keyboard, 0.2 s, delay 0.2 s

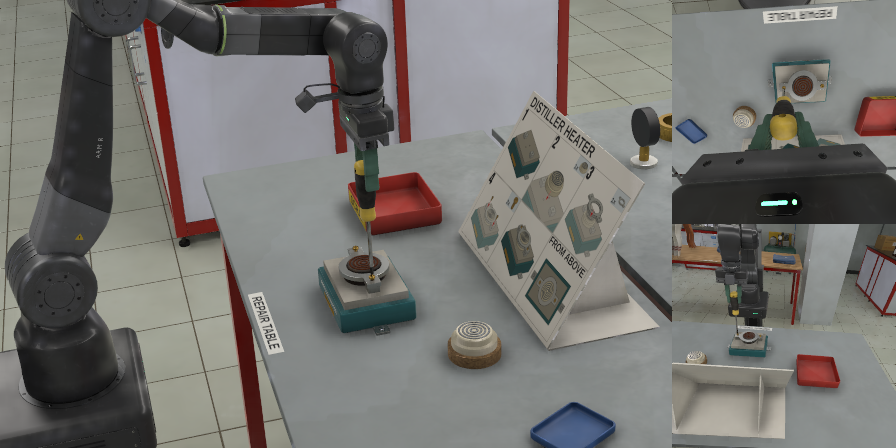R -4 748 1602, 2 100 0, -27 0 96, 31. Base. Camera 1007, -3 46 89, 100 7 0

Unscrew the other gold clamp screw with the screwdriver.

> a1 w1 q21 x31
